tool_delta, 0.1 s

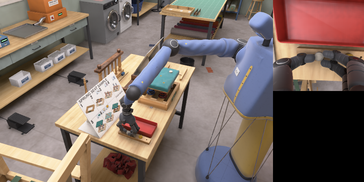R -60 1107 1050, 1 100 0, 90 -1 -43, 17, tips 0 -21 158, 15 20 159, -15 17 160. Base. Camera 1992, 0 58 81, 100 0 0

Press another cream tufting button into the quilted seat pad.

R500500504501500500485t500505498i500494498m500494497 B500500500
